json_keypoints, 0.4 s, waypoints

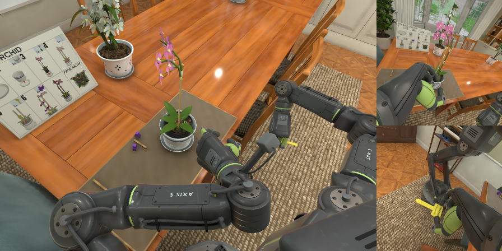R 280 -503 843, -15 -12 -98, -59 80 -1, 19, tips 18 22 107, 17 68 108, 6 45 63, -10 42 56, -21 40 52. L 335 -145 1124, 26 -78 -57, -95 -33 1, 10, tips 18 -30 106, 18 -65 108, 6 -43 74, -10 -40 66, -22 -38 59. Base. Camera 175 144 1573, 43 -42 -80, -63 -77 7
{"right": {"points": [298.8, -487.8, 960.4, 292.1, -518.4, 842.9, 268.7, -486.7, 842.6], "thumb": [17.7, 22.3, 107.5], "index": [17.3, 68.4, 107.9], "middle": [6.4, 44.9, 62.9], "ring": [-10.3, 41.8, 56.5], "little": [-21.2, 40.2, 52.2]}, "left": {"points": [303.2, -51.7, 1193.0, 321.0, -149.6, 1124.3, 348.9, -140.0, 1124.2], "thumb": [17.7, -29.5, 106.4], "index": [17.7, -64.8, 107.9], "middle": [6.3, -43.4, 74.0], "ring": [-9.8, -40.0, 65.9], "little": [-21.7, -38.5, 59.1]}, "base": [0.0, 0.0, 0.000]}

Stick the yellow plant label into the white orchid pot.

{"right": {"points": [351.4, -410.6, 1008.1, 382.6, -404.3, 891.8, 366.7, -386.2, 891.0], "thumb": [17.4, 25.4, 106.1], "index": [17.8, 62.8, 106.0], "middle": [6.4, 44.9, 62.8], "ring": [-10.6, 42.0, 55.8], "little": [-20.5, 40.1, 52.7]}, "left": {"points": [302.8, -50.9, 1193.0, 320.7, -148.7, 1124.3, 348.3, -139.2, 1124.1], "thumb": [17.7, -28.8, 106.9], "index": [18.1, -64.4, 107.5], "middle": [6.3, -43.5, 74.2], "ring": [-9.8, -39.9, 65.9], "little": [-21.3, -38.5, 58.9]}}
